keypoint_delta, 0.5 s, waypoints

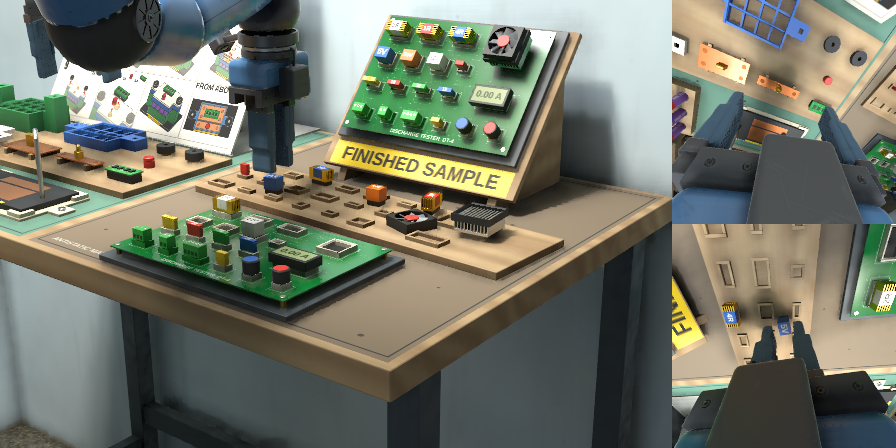R -81 344 1227, 0 100 0, -56 0 -83, 23. L -337 260 1371, 5 100 7, 90 -2 -44, 94. Base. Camera 1217, -1 33 94, 100 2 0

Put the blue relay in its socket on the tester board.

R499521499500499500500499500 L500500500 B500500500
